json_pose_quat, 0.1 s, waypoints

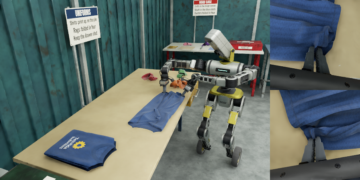R 322 -442 838, 0 0 -100, 99 14 0, 4. L 306 -268 839, 7 -51 -86, -99 -13 0, 7. Base. Camera 1967 470 1620, -74 -56 -37, -59 81 -5
{"right": {"position": [0.322, -0.442, 0.838], "rotation": [0.002, 0.657, 0.754, 0.000], "gripper": 0.004}, "left": {"position": [0.306, -0.268, 0.839], "rotation": [0.175, 0.725, -0.635, 0.199], "gripper": 0.007}, "base": [0.000, 0.000, 0.000]}

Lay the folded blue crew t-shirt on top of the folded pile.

{"right": {"position": [0.332, -0.449, 0.857], "rotation": [0.001, 0.660, 0.751, -0.001], "gripper": 0.006}, "left": {"position": [0.314, -0.264, 0.855], "rotation": [0.168, 0.726, -0.638, 0.194]}}
